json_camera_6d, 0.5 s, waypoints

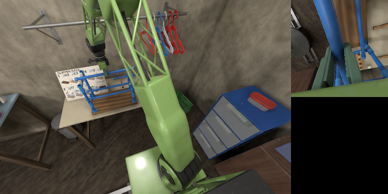R -304 -169 858, 0 65 76, -32 -72 61, 19. Base. Camera 890, 0 -66 -75
{"arm": {"position": [-0.304, -0.169, 0.858], "rotation": [-0.948, 0.244, -0.205, -0.319, -0.723, 0.613], "gripper": 0.019}, "base": [0.000, 0.000, 0.000]}

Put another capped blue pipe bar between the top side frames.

{"arm": {"position": [-0.308, -0.157, 0.857], "rotation": [-0.948, 0.236, -0.214, -0.319, -0.713, 0.625], "gripper": 0.000}, "base": [0.000, 0.000, 0.000]}
